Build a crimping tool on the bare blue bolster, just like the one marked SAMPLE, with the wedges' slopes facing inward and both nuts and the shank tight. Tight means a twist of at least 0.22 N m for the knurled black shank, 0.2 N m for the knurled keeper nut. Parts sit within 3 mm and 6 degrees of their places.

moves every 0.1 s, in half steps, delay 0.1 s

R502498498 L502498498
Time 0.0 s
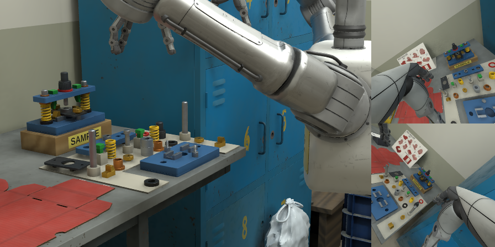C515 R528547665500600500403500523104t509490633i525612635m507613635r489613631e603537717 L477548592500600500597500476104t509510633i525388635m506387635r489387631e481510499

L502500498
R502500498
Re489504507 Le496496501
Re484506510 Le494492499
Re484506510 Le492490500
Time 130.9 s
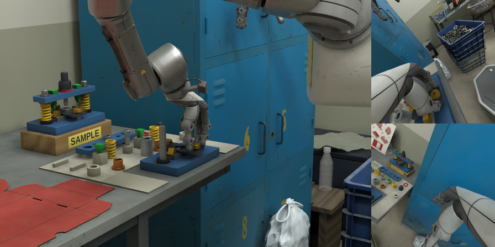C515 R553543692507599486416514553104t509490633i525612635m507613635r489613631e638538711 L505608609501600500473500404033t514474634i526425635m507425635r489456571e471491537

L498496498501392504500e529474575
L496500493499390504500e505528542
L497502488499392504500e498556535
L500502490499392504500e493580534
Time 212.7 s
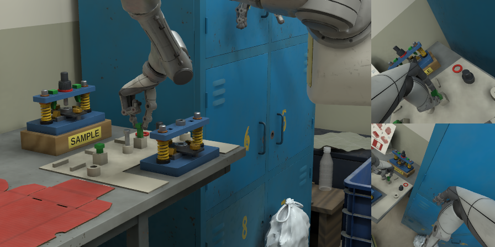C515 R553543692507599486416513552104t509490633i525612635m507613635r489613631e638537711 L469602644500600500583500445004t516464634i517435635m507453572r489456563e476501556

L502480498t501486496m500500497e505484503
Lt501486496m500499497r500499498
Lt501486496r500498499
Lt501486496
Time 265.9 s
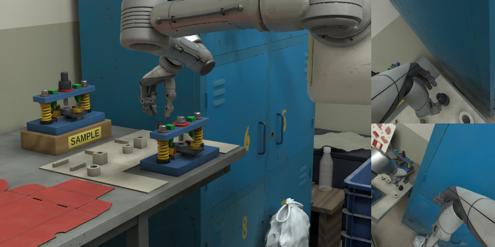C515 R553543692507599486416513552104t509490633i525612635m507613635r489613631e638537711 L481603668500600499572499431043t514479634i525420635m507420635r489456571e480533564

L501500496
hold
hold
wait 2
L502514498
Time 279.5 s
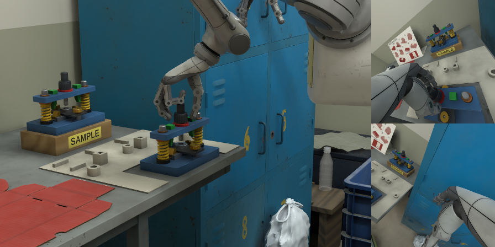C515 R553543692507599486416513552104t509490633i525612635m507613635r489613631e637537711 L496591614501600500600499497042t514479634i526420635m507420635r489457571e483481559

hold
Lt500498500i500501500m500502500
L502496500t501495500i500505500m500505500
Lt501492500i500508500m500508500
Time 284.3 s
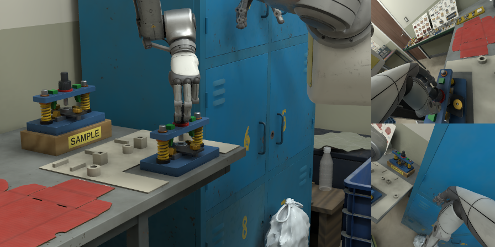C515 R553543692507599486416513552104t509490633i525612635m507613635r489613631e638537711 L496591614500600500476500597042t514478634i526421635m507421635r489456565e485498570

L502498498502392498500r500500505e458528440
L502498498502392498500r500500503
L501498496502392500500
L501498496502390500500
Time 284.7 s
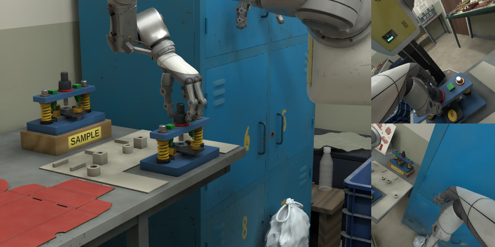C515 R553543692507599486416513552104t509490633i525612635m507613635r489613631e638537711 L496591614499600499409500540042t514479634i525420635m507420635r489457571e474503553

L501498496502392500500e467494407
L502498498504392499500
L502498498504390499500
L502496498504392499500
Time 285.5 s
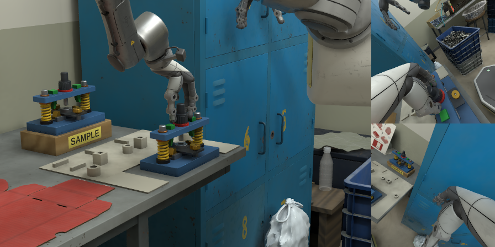C515 R553543692507599486416514552104t509490633i525612635m507613635r489613631e638538711 L496591614501600499464499407042t514479634i525420635m507420635r489457571e470487527

L504496499502392502500
L503496497501392504500
L499496496501392504500e548458586
L499498494501390504500e520504563
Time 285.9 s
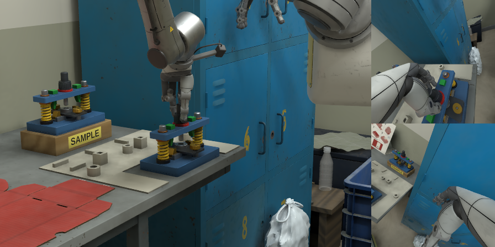C515 R553543692507599486416514552104t509490633i525612635m507613635r489613631e638537711 L496591615502600501543500410042t514479634i525420635m507420635r489457571e481471543

L500502492499390504500e507530558
L502502489497392503500e518528572
L503500493497392503500e530520581
L505498497497400505500e512542563
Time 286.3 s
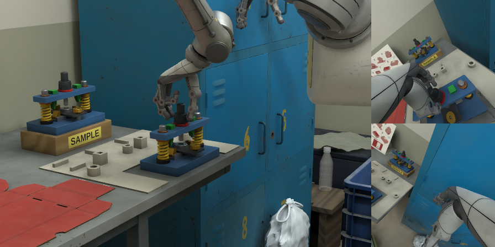C515 R553543692507599486416514552104t509490633i525612635m507613635r489613631e637537711 L496591614502600501592499460042t514479634i525420635m507420635r489457571e482476552

L508498498497438505500e497544533
L505500495497478503500
hold
hold
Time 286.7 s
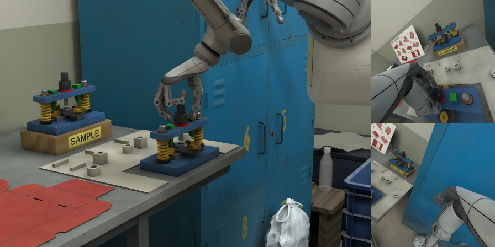C515 R553543692507599486416513552104t509490633i525612635m507613635r489613631e638537711 L496591614500600500600500498042t514479634i525420635m507420635r489457571e483482559

Lt500498500i500501500m500502500
Lt501495500i500505500m500505500
Lt501495500m500505500
Lt501495500i500505500m500505500
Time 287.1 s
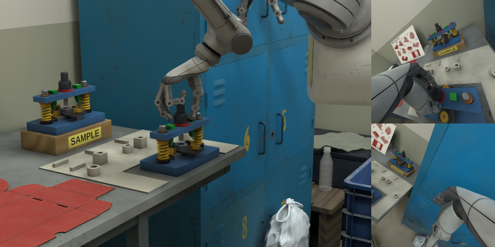C515 R553543692507599486416513552104t509490633i525612635m507613635r489613631e638537711 L496591614500600500600500497034t514475634i525424635m507425636r489457571e483482560

Lt501496500i500505500m500505500
Lt501496500i500505500m500505500
Lt500501500i500502500m500505500
L502498498t500496499m500502499
Lt501489498i499505499m500504498r500500498
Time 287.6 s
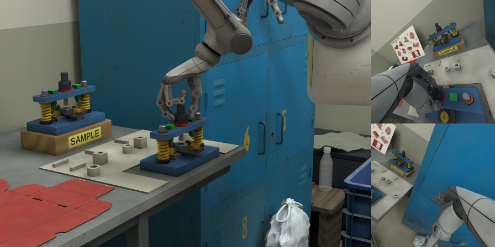C515 R553543692507599486416513552104t509490633i525612635m507613635r489613631e638537711 L496591614500600500600500497029t515473634i526428636m507429636r489457571e483482560

Lt502482496i499508498m500507497r500500497
L502498498500508500500t502482495m500508497r500500497
L500498498502544500500t502481495i499510498m500509497r500500497
L500498498502584500500t501482495i499510497r500500497e467498434
L502498498502604500500t501482495r500500497
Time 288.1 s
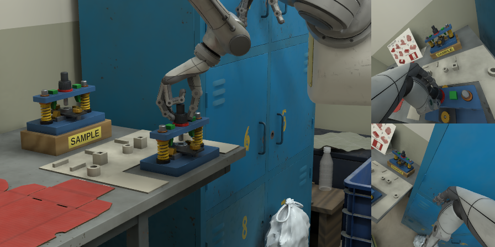C515 R553543692507599486416513552104t509490633i525612635m507613635r489613631e638537711 L496591614500600500599500483026t515471634i526428636m507429635r489457567e482482557

L502498498500608500500t501482495r500499497e463504406
L502498498502608500500t502482495r500499497
L502498500502608498500t502482495r500499497e474508410
L502498498502608498500t502481495
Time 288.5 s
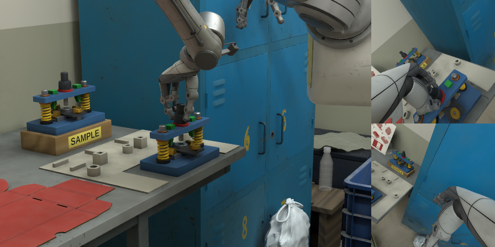C515 R553543692507599486416513552104t509490633i525612635m507613635r489613631e638538711 L496591614499600499558500419026t515471634i526429635m507430635r489456563e474482538

L503498497502608498500t502481495i499508498r500499498
L502498498502608498500t502481495r500498499
L502498498502608498500t502481495
L502498498500608498500t502481495i498508498
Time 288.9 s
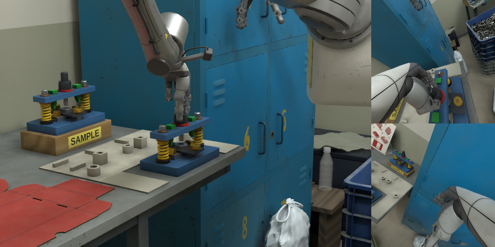C515 R553543692507599486416513552104t509490633i525612635m507613635r489613631e638538711 L496591614499600500482500402026t515471634i526430635m507430635r489454561e471484527

L502498498500608498500t502481495e498526546
L502498498500608498500t502481495
L502498498500608498500t502481495
L502498498498608498500t502482495
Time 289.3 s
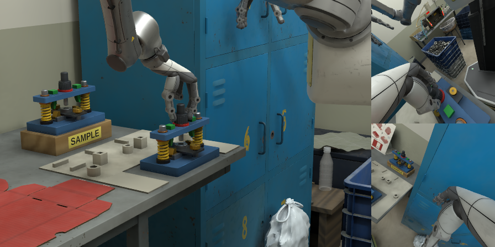C515 R553543692507599486416513552104t509490633i525612635m507613635r489613631e638537711 L496591614500600501411500454026t515471634i526429635m507430636r489453561e472490539

L502498498498608500500t502482495
L502498498498608500500t502482495
L502498498498608500500t502482495e542516597
L502498498498608502500t502482495
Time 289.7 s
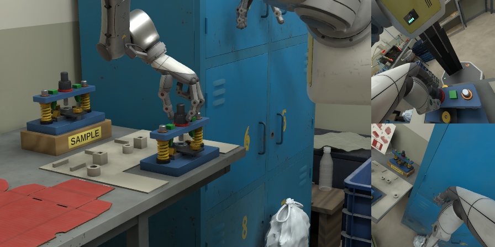C515 R553543692507599486416513553104t509490633i525612635m507613635r489613631e638537711 L496591614501600501405500532026t515471634i525429635m507430636r489453561e478494558

L502498498498608502500t502482495
L502498498498608502500t502482495e553488574
L502498498498606502500t502482495
L501498496498606502500t501482495e536490543
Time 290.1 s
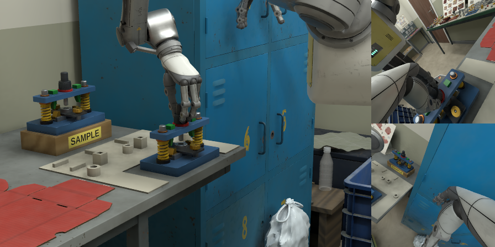C515 R553543692507599486416513552104t509490633i525612635m507613635r489613631e638537711 L496591614501600501458500591026t515471634i525429635m507430636r489453561e488491572

L501498496498608502500t501482495e517500521
L502498498498606502500t502482495e510496510
L502498498500598502500t501486496i499507498m500507497e502496502
L502498498500566502500t500495499i500502499m500502499
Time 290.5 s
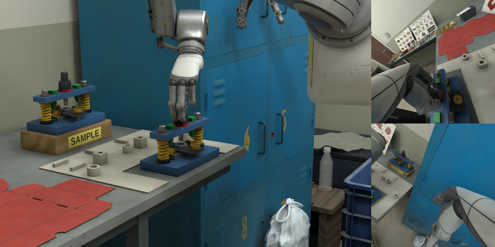C515 R553543692507599486416514552104t509490633i525612635m507613635r489613631e637537711 L496591614500600500536500593026t515471634i525429635m507430636r489453561e490490573

L502498498500528502500t500499500i500499500m500499500
L502498500500508500500t500501500
L502498500500494500500i500499500m500499500
L502498498500454500500i500499500m500499500
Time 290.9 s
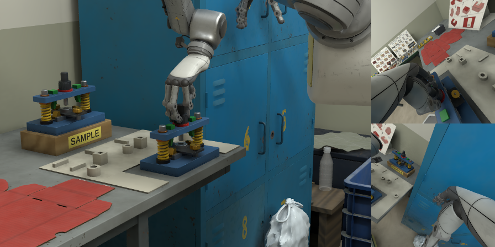C515 R553543692507599486416513552104t509490633i525612635m507613635r489613631e638537711 L496591614500600500555500583029t515473634i526427636m507428636r489453561e490489573

L502498498500414500500t500502500i500497500m500497500
L502500498500396500500t499505500i500493500m500492500r500501503
L501500496500392500500t499506500m500491500r500501506
L501500496500392500500t500503500m500495500r500501506
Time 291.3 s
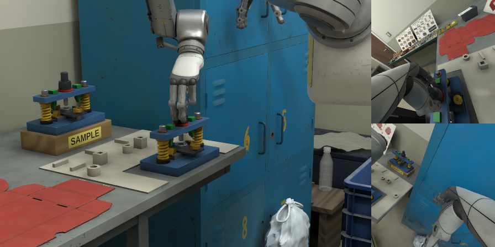C515 R553543692507599486416513552104t509490633i525612635m507613635r489613631e638537711 L496591614500600500496500600038t514477634i526422636m507422636r489454562e485498570

L501498496502392500500i500499500m500500499r500501505
L501498496502392500500r500502504e458526440
L501500496502392498500m500501500r500502504
L502500498502392498500
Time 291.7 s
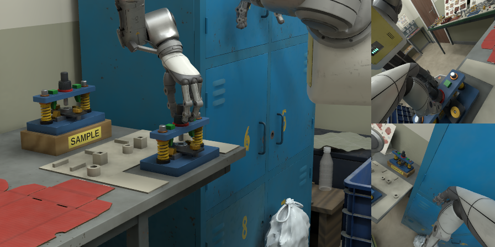C515 R553543692507599486416513552104t509490633i525612635m507613635r489613631e638537711 L496591614499600500425500566042t514478634i526420636m507420635r489456569e476503557

L502498498502390500500e462502412
L503498495502390500500
L503496495503390497500
L501496496504392499500
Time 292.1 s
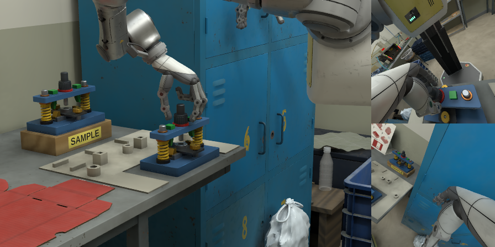C515 R553543692507599486416513552104t509490633i525612635m507613635r489613631e638538711 L496592614499600499400499501042t514478634i526420636m507420635r489457571e470503543

L502498498502392500500
L504498499504392499500
L503498497504392499500
L503496497504390499500
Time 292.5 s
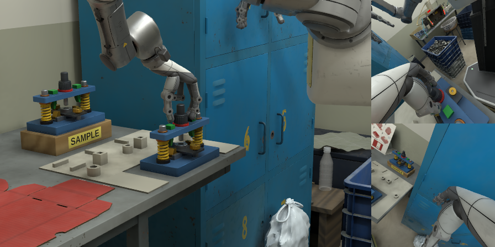C515 R553543692507599486416513552104t509490633i525612635m507613635r489613631e638538711 L496592614500600499430499428042t514478634i526420636m507420635r489457571e468496527

L504496499502390500500
L504496499502392502500
L502496498501392504500e557426592
L499496496501392504500e545460584
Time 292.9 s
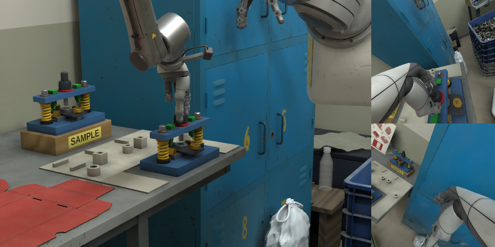C515 R553543692507599486416514552104t509490633i525612635m507613635r489613631e638537711 L497591615502600500514500401042t514478634i526420636m507420635r489457571e478473539

L499500494501392504500e523500567
L498500492499392504500e509528559
L502502489497398503500e512532563
L504500491497436503500
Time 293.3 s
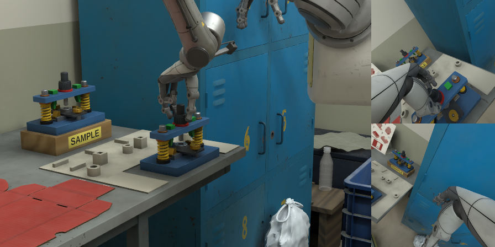C515 R553543692507599486416514552104t509490633i525612635m507613635r489613631e638537711 L496591615502600501581499442042t514478634i526420636m507420635r489457571e481476551

hold
hold
hold
hold
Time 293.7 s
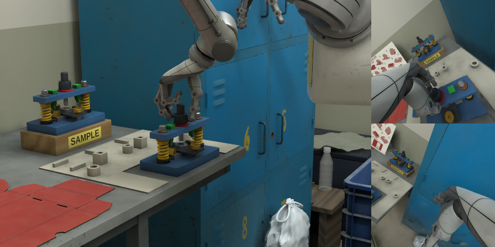C515 R553543692507599486416513552104t509490633i525612635m507613635r489613631e638537711 L496591614500600500591500458042t514478634i526420636m507420635r489457571e483477554

hold
L502500500
hold
hold
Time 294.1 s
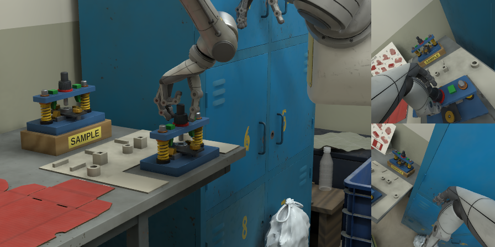C515 R553543692507599486416513552104t509490633i525612635m507613635r489613631e638537711 L496591614500600500591500458042t514478634i526420636m507420635r489457571e483477554

hold
Lt501496500i500504500m500504500
Lt501493500i500507500m500507500
L501498496t502490500i500510500m500510500
Lt502489500i500511500m500511500
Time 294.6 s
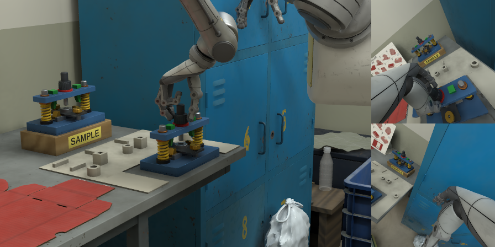C515 R553543692507599486416513552104t509490633i525612635m507613635r489613631e638537711 L496591614500600500591500458030t515473634i526427636m507427636r489457571e483477554

Lt500501500i500503500m500502500
L502500498t501488497i499506498m500505497r500500499
Lt503475492i498511496m500510495r500500497
Lt504466487i497516494m499515493
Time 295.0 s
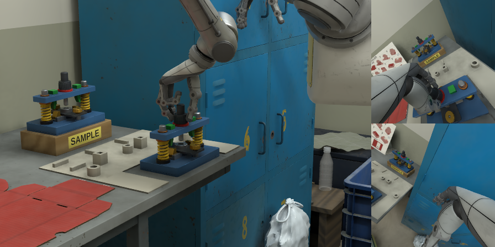C515 R553543692507599486416513552104t509490633i525612635m507613635r489613631e638537711 L496592614500600500591500458026t515471634i526429636m507429635r489457570e483477554

Lt503467488r500500497
Lt504467487i497518494m499516493r500500497
L502498498500506500500t503467488r500500497
L500498498500544500500t503467488m500516494r500499497
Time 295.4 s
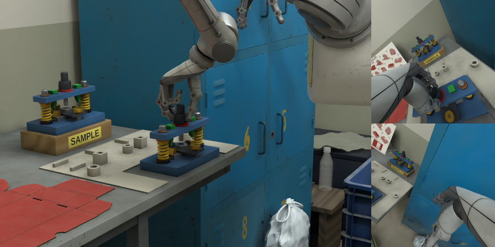C515 R553543692507599486416513552104t509490633i525612635m507613635r489613631e638537711 L496592614500600500590500456025t515470634i526429635m506430635r489457566e482477554

L500498498500584500500t503467488r500499497e465508426
L502498498502602500500t503467488r500499497
L502498498502606500500t503467487r500499497e466516411
L502498498502608500500t503467487
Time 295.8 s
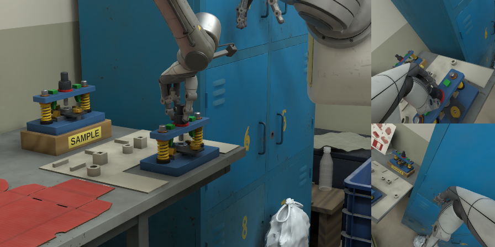C515 R553543692507599486416513552104t509490633i525612635m507613635r489613631e638537711 L496592614500600500550500413025t515470634i526429635m506430635r489456562e476478541

L502498498500608500500t503467487r500499498
L502498498502606498500t503467487r500498499
L502498498502606498500t503467487
L502498498500606498500t503467488i497517495
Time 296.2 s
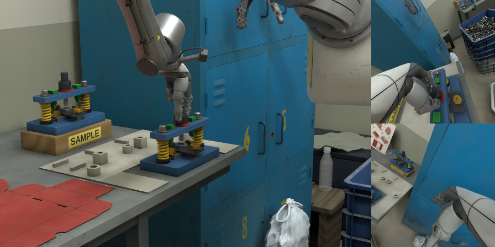C515 R553543692507599486416513552104t509490633i525612635m507613635r489613631e638538711 L496592614499600500464500407025t515470634i526429635m506430635r489453560e471485527

L502498498500606498500t503467488e490546531
L502498498500606498500t503467487
L502498498500606498500t503467487
L502498498498606500500t503467487
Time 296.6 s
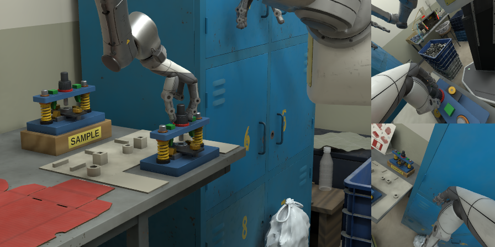C515 R553543692507599486416513553104t509490633i525612635m507613635r489613631e638538711 L496592614500600501412500452025t515470634i526429636m506430636r489453560e470491533

L502500498498606500500t503467488
L502498500498600500500t503468488
L502498500498590500500t503468488e534512587
L502498498498578500500t503467488
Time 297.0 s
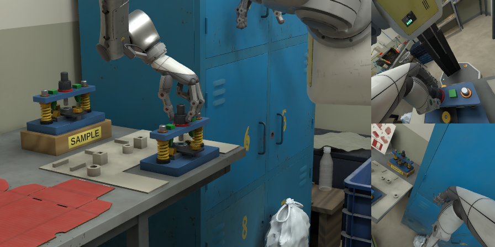C515 R553543692507599486416513552104t509490633i525612635m507613635r489613631e638537711 L496592614501600501403500525025t515470634i526429636m506430636r489453560e473497549

L502498498498566502500t503468488
L502498498498562502500t502468488i498518494
L503498497500560502500t502467488
L503498497500560500500t502468488
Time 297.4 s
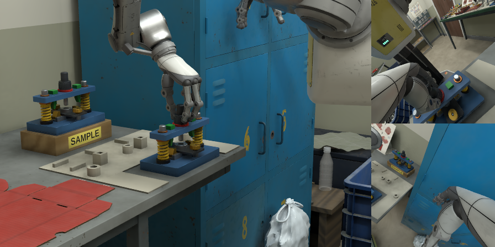C515 R553543692507599486416513552104t509490633i525612635m507613635r489613631e638537711 L496592614501600500428500569025t515470634i526429636m506430636r489453560e479497562

L502498498498560500500t502467487e532490544
L502498498498560502500t502467487
L503498497500560502500t502467488
L502498498500560500500t502468488
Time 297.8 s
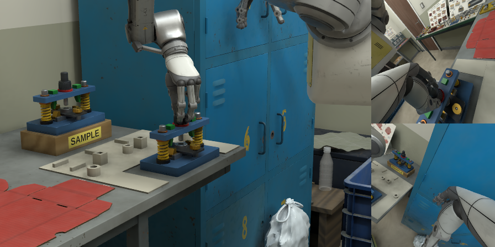C515 R553543692507599486416513552104t509490633i525612635m507613635r489613631e638537711 L496592614500600500470500595024t515470634i527429636m506430636r489453560e486494571

L502498498500556500500t502468488
L502498498500540502500t502468488
L502498498500522502500t502468488
L502498498500512500500t502468488
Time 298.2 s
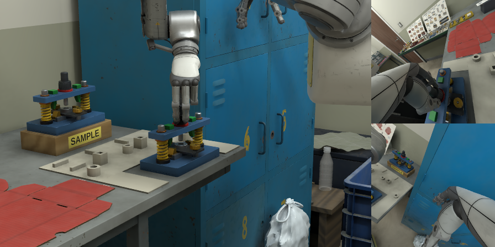C515 R553543692507599486416513552104t509490633i525612635m507613635r489613631e638537711 L496592614500600500498500600024t515470634i527429636m506431635r489453560e489492573

L500498498500508500500t502468488
Lt502468488
Lt502468488
Lt502468488
Lt502468488
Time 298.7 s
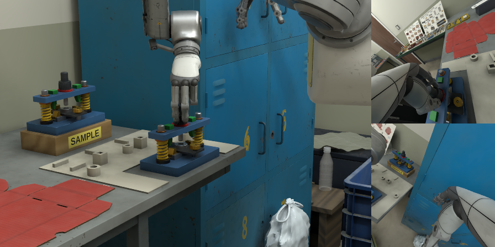C515 R553543692507599486416513552104t509490633i525612635m507613635r489613631e638537711 L496592614500600499501501600024t515470634i527429636m506431635r489453560e490492574

Lt502468488
Lt502468488
Lt501475492i497514496m501511496
Lt500491498i499505499m500504499
Lt500501500i501500500m500499500
Li501500500
Li500499500m500499500
Lt500500499
